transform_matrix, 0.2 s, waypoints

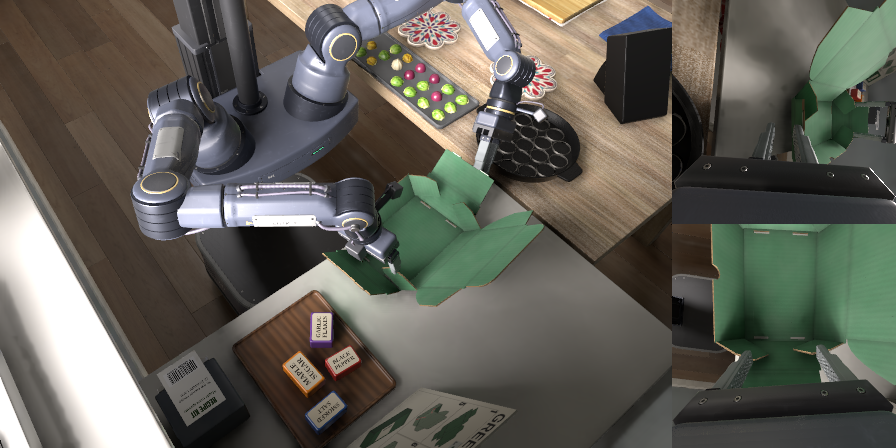R 530 -53 86, 0 26 -97, 97 22 6, 92. L 503 279 86, 34 -61 -72, 0 -76 65, 26. Base. Camera 957 -466 1034, -46 34 -82, 61 79 -1
right matrix: -0.229 0.974 0.000 0.530 0.940 0.221 0.260 -0.053 0.253 0.060 -0.966 0.086; gripper: 0.092
left matrix: 0.939 -0.004 0.345 0.503 0.220 -0.763 -0.607 0.279 0.266 0.646 -0.716 0.086; gripper: 0.026
base: 0.000 0.000 0.000

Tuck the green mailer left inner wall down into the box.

right matrix: -0.226 0.974 -0.007 0.527 0.941 0.220 0.257 -0.050 0.251 0.052 -0.967 0.076; gripper: 0.065
left matrix: 0.939 -0.006 0.344 0.505 0.218 -0.762 -0.610 0.278 0.266 0.647 -0.714 0.088
